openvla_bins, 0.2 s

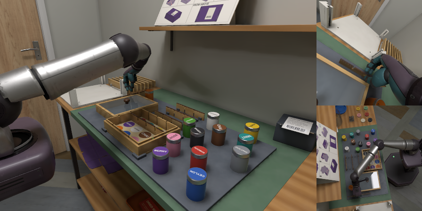R -156 -93 1081, 0 93 36, -64 -28 72, 11, tips 15 34 125, 24 60 125, 6 60 125, -10 40 66, -21 39 60. Base. Camera 394, -1 -93 -37

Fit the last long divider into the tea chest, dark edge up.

127 132 133 128 128 128 30 128 128 128 128 128 128 128 128 128 128 128 128 128 128 128 128 128 128
